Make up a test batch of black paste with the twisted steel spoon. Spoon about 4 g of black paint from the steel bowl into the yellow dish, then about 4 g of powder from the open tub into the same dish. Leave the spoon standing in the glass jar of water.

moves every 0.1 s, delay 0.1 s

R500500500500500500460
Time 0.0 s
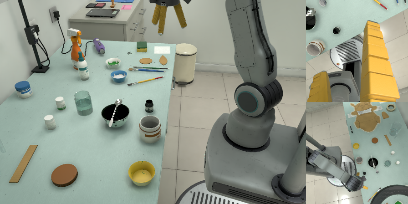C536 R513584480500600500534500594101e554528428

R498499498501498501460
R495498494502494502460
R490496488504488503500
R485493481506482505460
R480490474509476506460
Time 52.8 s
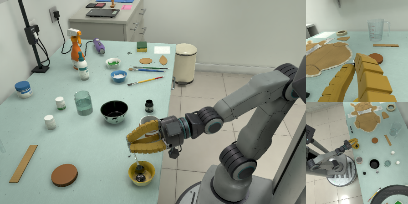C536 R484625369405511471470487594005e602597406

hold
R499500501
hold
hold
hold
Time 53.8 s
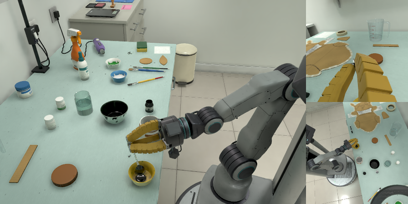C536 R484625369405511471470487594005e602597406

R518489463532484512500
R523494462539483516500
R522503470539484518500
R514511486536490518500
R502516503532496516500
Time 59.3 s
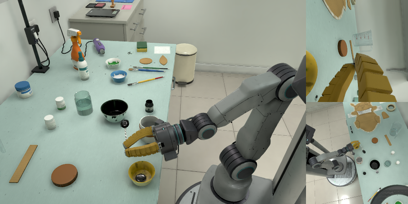C536 R482636371405518473485402488005e597596404

R537501450499482494500
R536500452498482495500
R533499455495484496500
R522497467487491494500
R509493481479499489500
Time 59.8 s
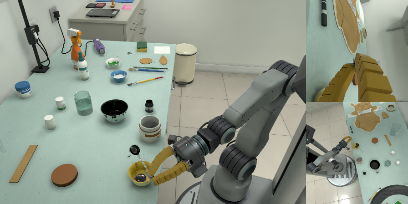C536 R501637347419524446481403487005e601598414

R495491496472506485500
R485490508468511483500
R480488517467514484500
R477486523468514485500
R477485527468515485500
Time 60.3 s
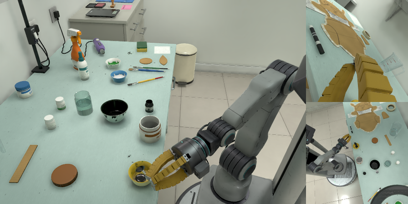C536 R498632345418516445459417538005e599597413

R477486531468515486500
R478489535469515488500
R480493536471515489500
R483497534474513490500
R487499530479511492500
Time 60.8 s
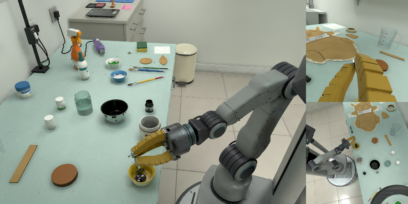C536 R487625361408510462461465585005e601597408

R492500520487507495500
R496500510495503498500
R498500504499501499500
hold
hold
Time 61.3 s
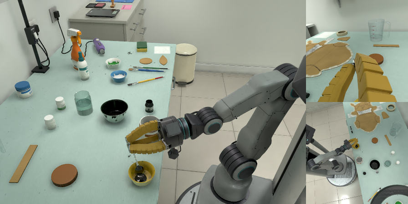C536 R483625369405511471469487594005e601597406

hold
hold
hold
hold
hold
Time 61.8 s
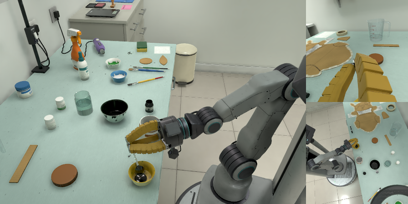C536 R483625369405511471469487594005e601597406

R505483494509497503500
R510466490518494506500
R510467499520496505500
R504479513516501500500
R492493530513507491500
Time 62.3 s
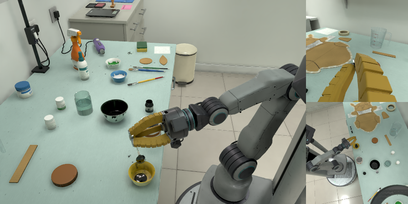C536 R486615367406512468466466588005e606599408

R483503544510512485500
R484506554507515487500
R491505560506516492500
R497503559505516497500
R499504555503515500500
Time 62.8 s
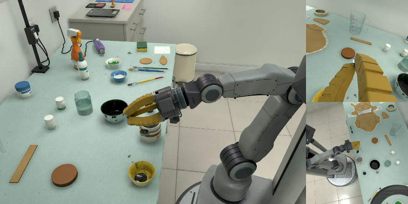C536 R482614389406533491476456586005e605598401

R500514541499512501500
R500526526495509501500
R500532516493507501500
R501532513491506502500
R503526519487510504500
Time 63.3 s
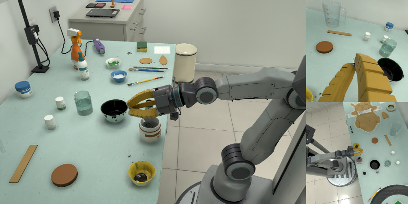C536 R482624407406533508493459591005e605598396

R503520526485512505500
R500513519497506501500
R498509507513497497500
R500510496524491497500
R503512488528488498500
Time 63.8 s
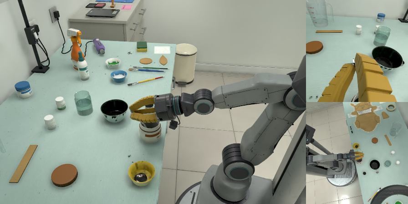C536 R482633414406530516504465593005e603597395

R502509484524487496500
R499505481520487491500
R502506472525482486500
R509510465531476483500
R515510464531473482500
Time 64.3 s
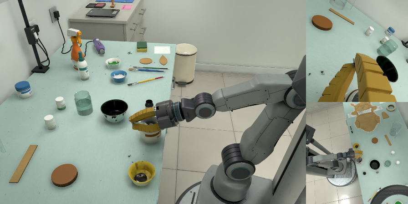C536 R484638405407537506475428565005e604597397

R516507469526475483500
R511497479516483488500
R505488488508490493500
R501489493504494497500
R499495495503496500500
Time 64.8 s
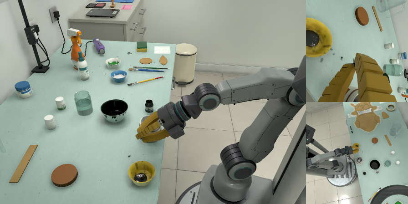C536 R490638391420559493441421518005e605598401

R497499494503495503500
R495501491504494505500
R495502485504492508500
R496503478504489511500
R501504471504487517500
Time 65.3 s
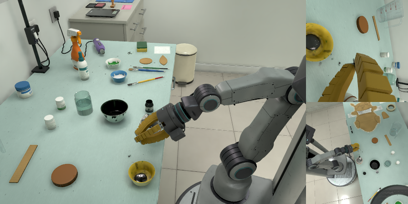C536 R489637386417555488445417505005e605598402

R506504465502485523500
R511504458501484520500
R513506451502482509500
R513507447503482502500
R513507447501483500500
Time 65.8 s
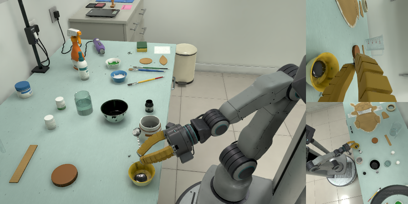C536 R492640366411530467472404489005e605598409

R518506453500484499500
R525507462501486497500
R525507472502489495500
R520507482502492495500
R512504490501495497500
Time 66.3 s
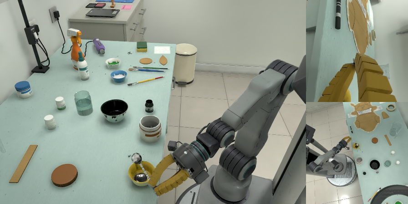C536 R502643345423534446474406479005e599597413

hold
hold
hold
hold
R499500501
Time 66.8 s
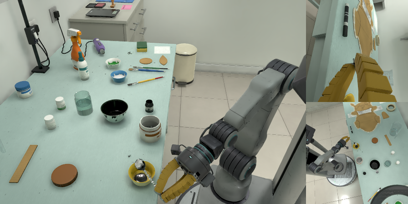C536 R505645342426536443472407477005e598597415

hold
hold
R499500501
hold
hold
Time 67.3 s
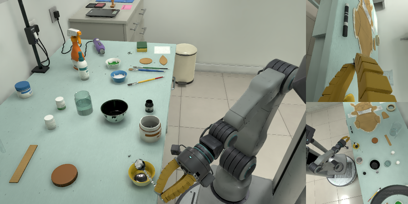C536 R505645342426536443472407477005e598597415

R494490500488505497500
R488481501475510493500
R484476506467514490500
R482475513463515489500
R480474521461516488500
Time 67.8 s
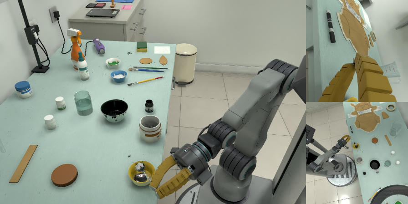C536 R501638342422525443463408510005e598597413

R479475529460517488500
R478478535461517488500
R477483538463517487500
R477489540465516487500
R480494539469515488500
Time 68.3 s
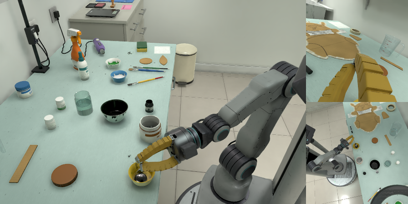C536 R490626357410508457459451577005e601597410

R488497526481509493500
R495500511
R498501504499501499500
hold
hold
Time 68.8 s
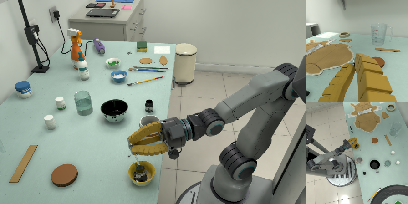C536 R485624367405507468467481593005e601597407

hold
hold
hold
hold
hold
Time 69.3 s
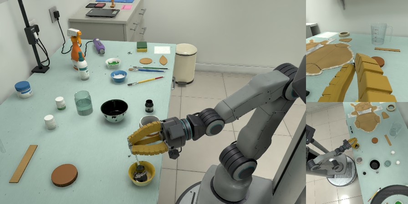C536 R485624367405507468467481593005e602597407

hold
hold
hold
hold
hold
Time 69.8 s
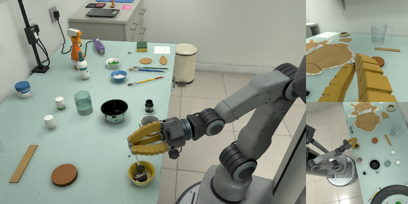C536 R485624367405507468467481593005e602597407

hold
hold
hold
hold
hold
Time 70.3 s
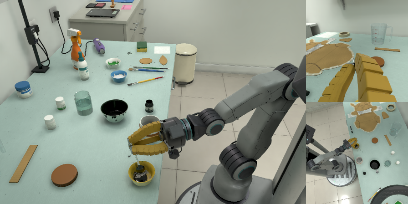C536 R485624367405507468467481593005e602597407

hold
R505484497508498503500
R508469495516496505500
R505470503517498501500
R498482515515502496500
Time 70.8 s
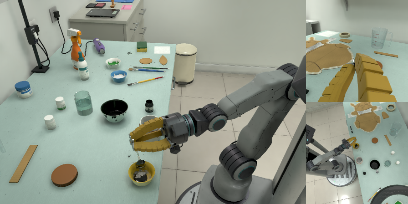C536 R487618366406508467466469589005e605598408

R488495532512508489500
R481503546509513484500
R485506556506516487500
R492504561505517493500
R496502561504516498500
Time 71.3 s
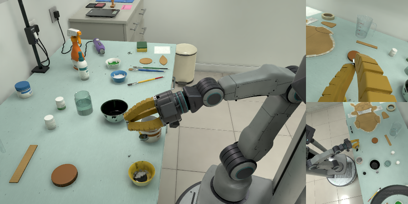C536 R482614383406531485472456586005e605598403

R498504556503515499500
R500516541500512498500
R501529524496508497500
R502535515493507499500
R504533512492506500500
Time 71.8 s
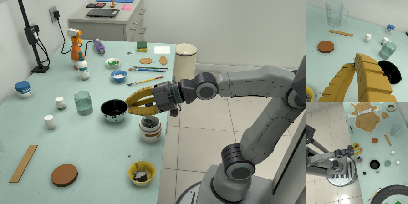C536 R481621405407535507490456589005e604598397

R506527514490508502500
R505521516491508502500
R503516507504500500500
R501512496519492498500
R501511495523490498500
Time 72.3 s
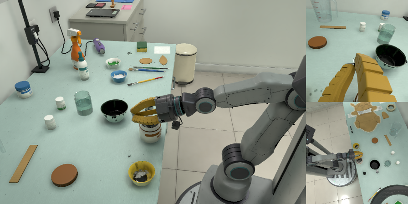C536 R484634411407534512499464593005e605598395

R501509497520492499500
R499506494517492497500
R498503487517489494500
R501504477523483490500
R505506470528478487500
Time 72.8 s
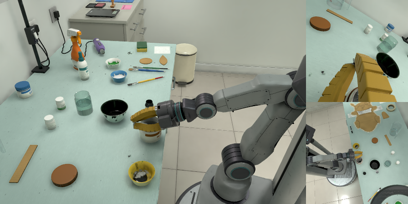C536 R484638407407536508481433572005e604597396

R510507468528476485500
R513505471525476484500
R510496480516483489500
R504488489508491494500
R500489493504495498500
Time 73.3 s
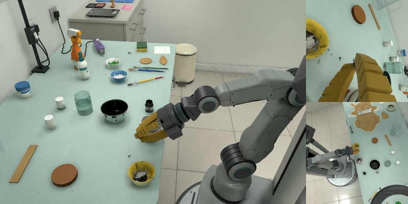C536 R489639393418557495444420522005e605598400

R498495495503496501500
R497499494503495504500
R496500491504494506500
R496502485504491507500
R498504477505489509500
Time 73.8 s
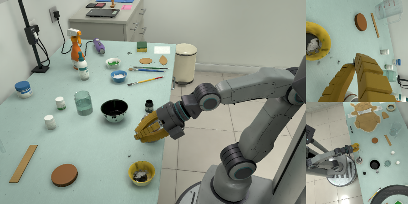C536 R488636388417555491445417510005e605598402

R503505467505486512500
R509506459504483514500
R514506451502481514500
R515506446501480513500
R513506446500481509500
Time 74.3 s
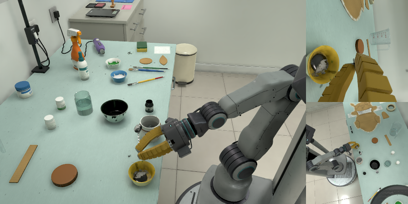C536 R491639370412537471464407490005e605598408

R512506448499483503500
R519507456500485498500
R525508465501487496500
R523507476501490496500
R516505485501493497500
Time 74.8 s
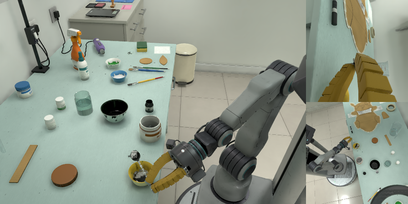C536 R500643346422533447474406480005e598597413

R509503492
hold
hold
hold
hold
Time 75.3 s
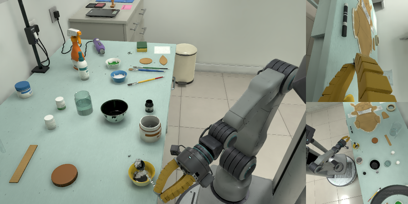C536 R505644342426535443473406478005e598597414

hold
R495491501489505496500
R490482501476510492500
R486476506467513490500
R482474513463515489500
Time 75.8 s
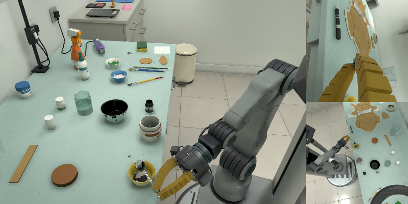C536 R503641341424530442466406496005e598597414

R480474522461516488500
R479475529460517488500
R478477535461517488500
R477481539463517487500
R477488542463517487500
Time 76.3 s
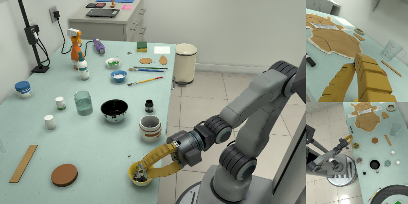C536 R493627353412510453458439567005e601597411

R479493543466516487500
R486497529479511492500
R494500513492504497500
hold
hold
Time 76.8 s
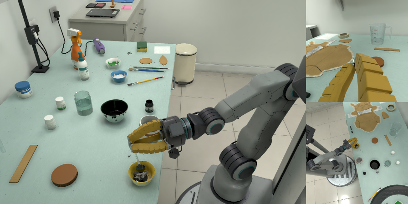C536 R485623368405507469469484594005e602597407

hold
hold
hold
hold
hold
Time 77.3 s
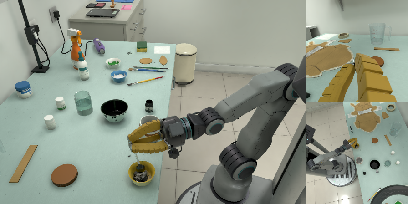C536 R485624368405507469469484594005e602597406

hold
hold
hold
hold
hold
